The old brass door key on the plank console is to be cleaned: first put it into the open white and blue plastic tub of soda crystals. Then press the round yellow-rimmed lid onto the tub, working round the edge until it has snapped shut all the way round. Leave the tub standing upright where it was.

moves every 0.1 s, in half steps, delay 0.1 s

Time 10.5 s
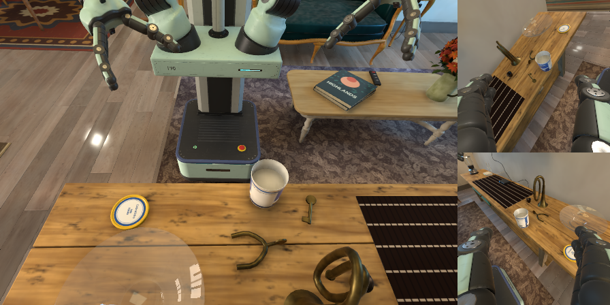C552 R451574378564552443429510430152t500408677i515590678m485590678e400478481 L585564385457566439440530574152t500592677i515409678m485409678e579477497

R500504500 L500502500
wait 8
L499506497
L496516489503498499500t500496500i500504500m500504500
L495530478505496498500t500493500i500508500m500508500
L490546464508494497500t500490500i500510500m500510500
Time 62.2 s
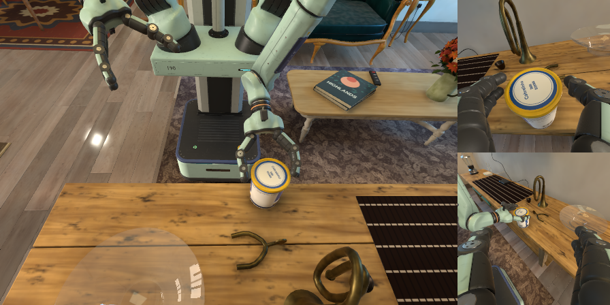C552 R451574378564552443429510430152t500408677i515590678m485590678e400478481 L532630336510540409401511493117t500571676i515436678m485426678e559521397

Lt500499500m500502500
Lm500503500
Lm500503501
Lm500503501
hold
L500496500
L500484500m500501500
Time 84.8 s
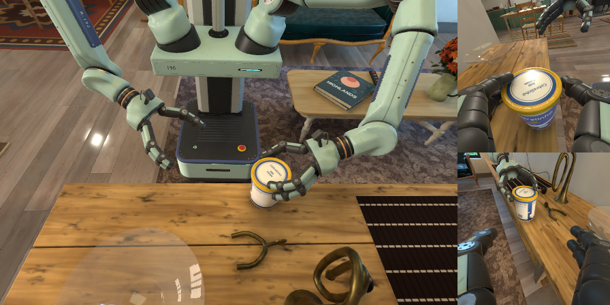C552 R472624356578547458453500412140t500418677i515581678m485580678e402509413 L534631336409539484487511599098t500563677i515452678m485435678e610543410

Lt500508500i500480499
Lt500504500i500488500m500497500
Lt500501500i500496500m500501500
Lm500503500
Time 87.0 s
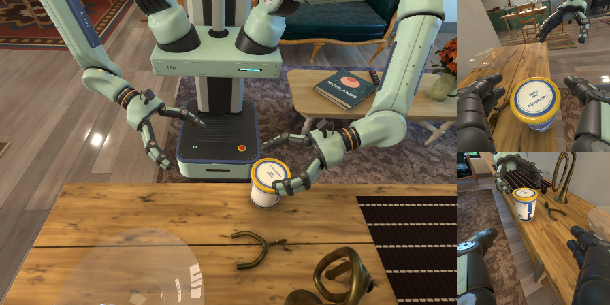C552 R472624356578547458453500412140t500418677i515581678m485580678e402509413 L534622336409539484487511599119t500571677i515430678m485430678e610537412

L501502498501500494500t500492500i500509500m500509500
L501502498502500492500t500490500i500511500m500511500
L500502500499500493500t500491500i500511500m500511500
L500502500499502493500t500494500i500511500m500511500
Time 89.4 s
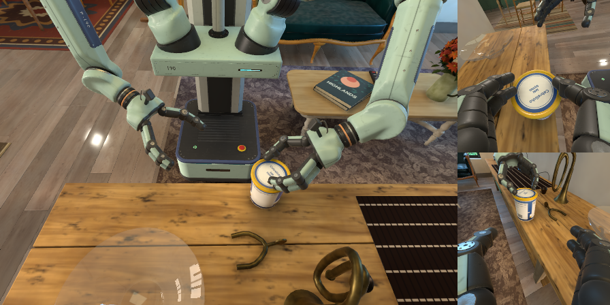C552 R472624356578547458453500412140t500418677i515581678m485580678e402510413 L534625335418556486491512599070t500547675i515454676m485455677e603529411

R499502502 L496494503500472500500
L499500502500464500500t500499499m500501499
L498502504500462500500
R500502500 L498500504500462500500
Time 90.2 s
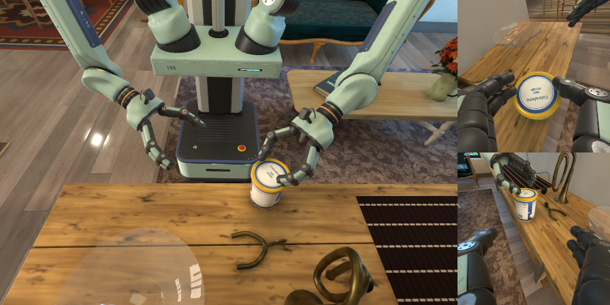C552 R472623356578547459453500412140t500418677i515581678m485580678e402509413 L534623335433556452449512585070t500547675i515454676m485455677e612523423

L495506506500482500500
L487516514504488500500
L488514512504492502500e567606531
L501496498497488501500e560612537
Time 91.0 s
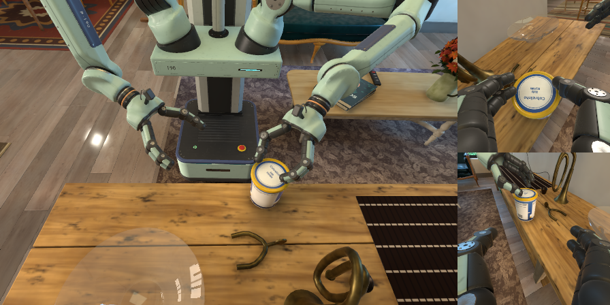C552 R472623356578547459453500412140t500418677i515581678m485580678e402509413 L534623336444557440433512573070t500547676i515454676m485454677e635558435

L497502501500470500500
L496502500500466500500
L496502500500464500500e491566482
L497512501500472500500
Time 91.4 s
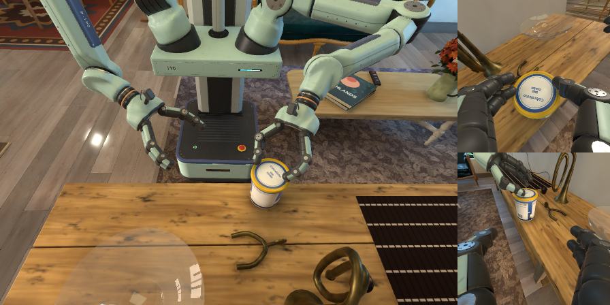C552 R472623356578547459453500412140t500418677i515581678m485580678e402509413 L534623336458557430419511558070t500547676i515454676m485454677e637573435

L497532501498486499500
L497540501
L497540501
L500544500
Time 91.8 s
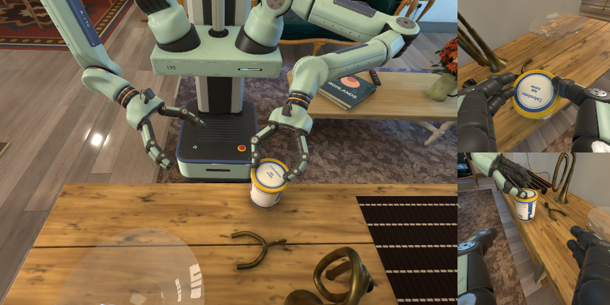C552 R472623356578547458453500412140t500418677i515581678m485580678e402509413 L533625336464555425414512550070t500545675i515454676m485453676e635583433

Lt500503501
L504532497t500504500m500504501
L504516497
L504502497m500505501e501474494
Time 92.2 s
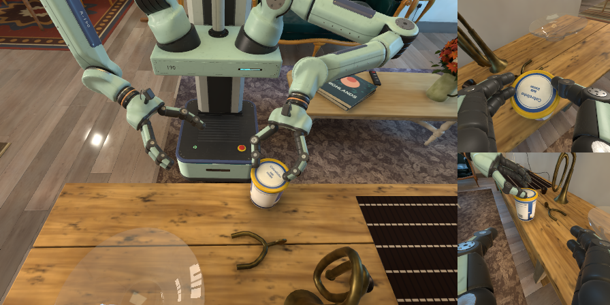C552 R472623356578547458453500412140t500418677i515581678m485580678e401510412 L533625336464554424414512550069t500545675i515454676m485452676e635584434

L500490500504500500500t500504501
L497488501502492501500t500502501
L495492502502476501500t500499500m500499500
L496500500503466499500
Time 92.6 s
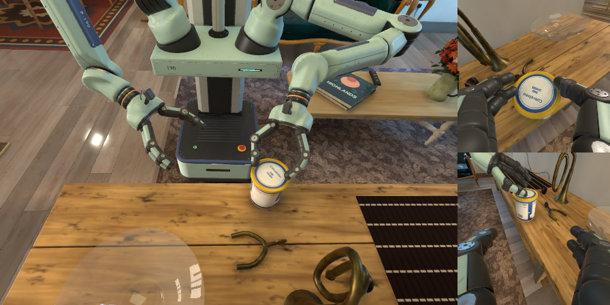C552 R472623356578547458453500412140t500418677i515581678m485580678e402509413 L534623336468556424412511545072t500549676i515454676m485456677e634581432

L496502500501464498500m500498500e460510444
L496502500501462498500
L496504500500462500500
L496502500500462500500e443496434
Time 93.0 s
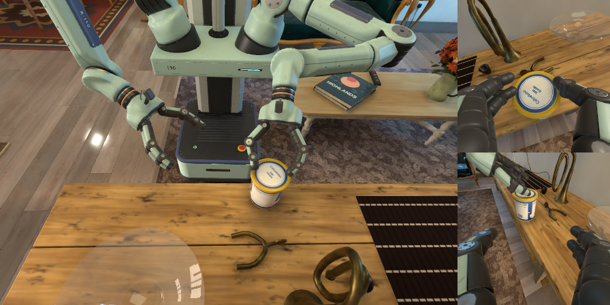C552 R472623356578547458453500412140t500418677i515581678m485580678e402509413 L533623336489557419403511521071t500548675i515454676m485455677e627585422

L496504500501462498500
L496502500501462498500e434492434
L496502498501462498500
L496504498501460498500e425486438
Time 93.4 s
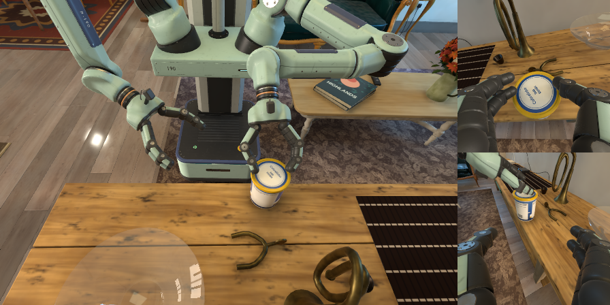C552 R472623356578547458453500412140t500418677i515581678m485580678e402509413 L533623336511557419401510494071t500548675i515454676m485455677e615585409

L495504497501460498500
L495504497503462499500e422442444
Re500492504 L495504497503462499500e423406447
L497512496501472498500
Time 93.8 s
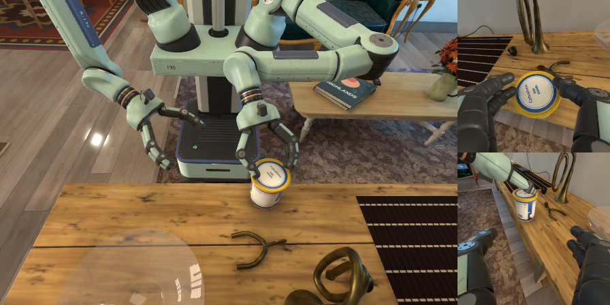C552 R472623356578547458453500412140t500418677i515581678m485580678e401509412 L533623336532558425406510467071t500548675i515454676m485455677e600580398

L500528500501486498500
L502538501
L502540501
L502544501
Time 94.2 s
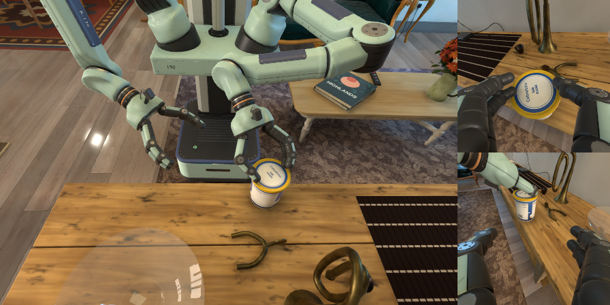C552 R472623356578547458453500412140t500418677i515581678m485580678e401509412 L532625335541556428410512458071t500547675i515454676m485453676e592572393

hold
L505530503e513516506
L507512503t500502501m500503501e513500506
L507496503m500504502e506472505
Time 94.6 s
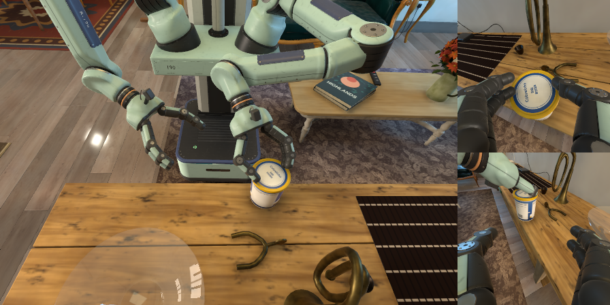C552 R472624356578547458453500412140t500418677i515581678m485580678e401510412 L532625335541556428410512458070t500546675i515454676m485453676e591572392

Re506488505 L504484502t500501501e503446504
L502480501e496446503
L500488500t500499500m500499500
Lm500499499
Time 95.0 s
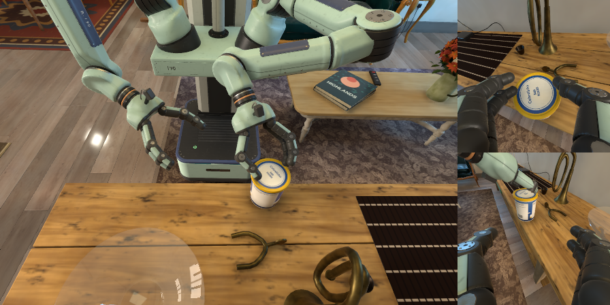C552 R472623356578547459453500412140t500418677i515581678m485580678e402509413 L533622336540557429410511458071t500548676i515454676m485456678e592565393

hold
Lt500500501i500500501m500499500
L499492502t500504501i500496502m500495501
L497474505t500507501i500493501m500492501
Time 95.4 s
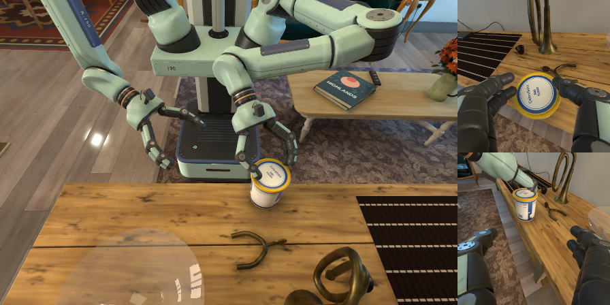C552 R472623356578547459453500412140t500418677i515581678m485580678e402509413 L533622336540558429410511458071t500548676i515454677m485454677e592564393

L490456517t500510500i500490500m500490500e492442503
L482448534t500511500i500489500m500489500e483428503
L476450542e470418503
L474458545m500495500e464416505
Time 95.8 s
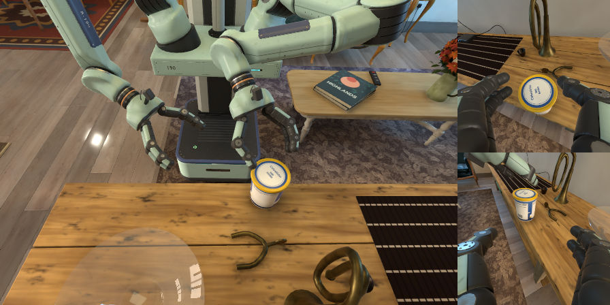C552 R472623356578547458453500412140t500418677i515581678m485580678e402509413 L530612341539558428410511459094t500559677i515442678m485443678e590555393

L477466540t500502500e466428506
L484474530e474444508
L490486517e484464506
L497496507e491482505
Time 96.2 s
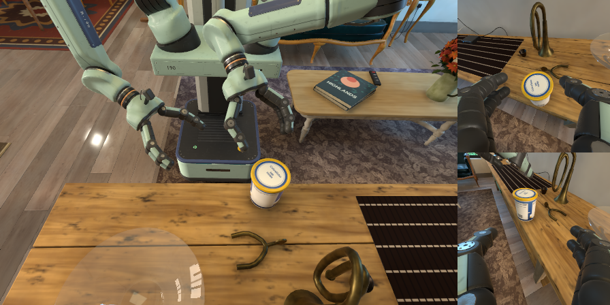C552 R472623356578547459453500412140t500418677i515581678m485580678e402509412 L526605348540557428410511459099t500562677i515440678m485440678e584541394

L499500502e498492504
hold
hold
hold
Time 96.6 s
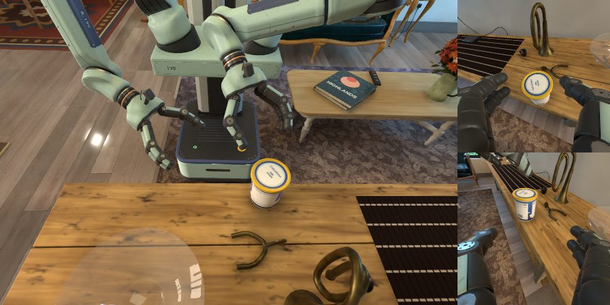C552 R472623356578547458453500412140t500418677i515581678m485580678e402509413 L526604349540558429410511458099t500562677i515440678m485440678e583540395

hold
hold
hold
hold
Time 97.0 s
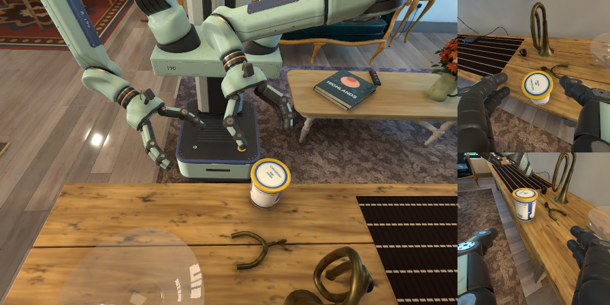C552 R472623356578547458453500412140t500418677i515581678m485580678e402509413 L526604349540558429410511458099t500562677i515440678m485440678e583540395

hold
hold
hold
hold
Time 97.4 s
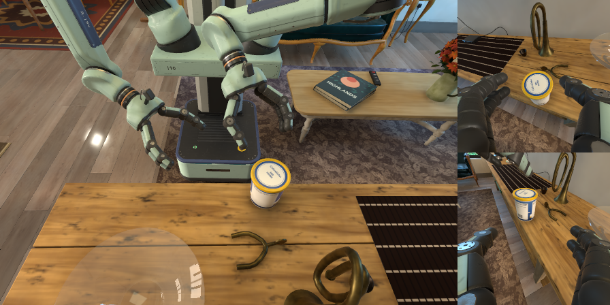C552 R472623356578547458453500412140t500418677i515581678m485580678e402509413 L526604349540558429410511458099t500562677i515440678m485440678e583540395

done
